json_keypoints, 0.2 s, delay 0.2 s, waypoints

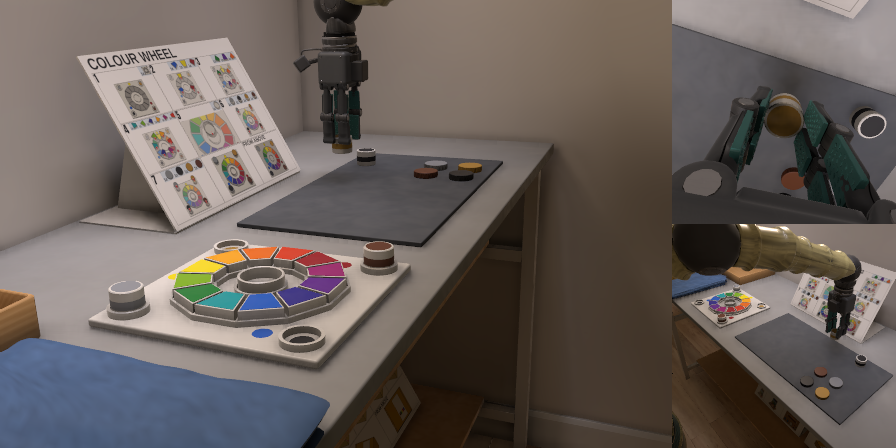R 862 -509 98, 1 0 -100, 15 -99 1, 35. Camera 143 639 343, 52 -80 -30, -85 -53 -3
{"arm": {"points": [861.5, -508.7, 217.6, 858.1, -482.0, 97.5, 866.1, -536.6, 97.8]}}

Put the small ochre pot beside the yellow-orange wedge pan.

{"arm": {"points": [850.4, -448.4, 222.0, 847.0, -422.5, 102.1, 854.5, -473.5, 101.9]}}
